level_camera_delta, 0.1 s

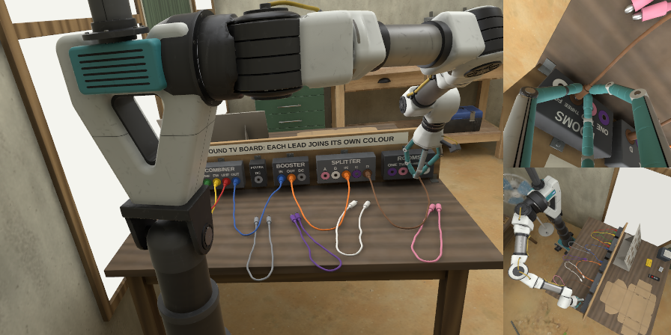R 475 551 1090, -1 91 40, -100 3 -9, 9, tips 0 -15 199, 8 5 198, -6 5 198. Base. Camera 616, -5 40 92, 99 11 0

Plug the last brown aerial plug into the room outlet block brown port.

R500497504501500500501t500523491i488483493m507482494 B500500500
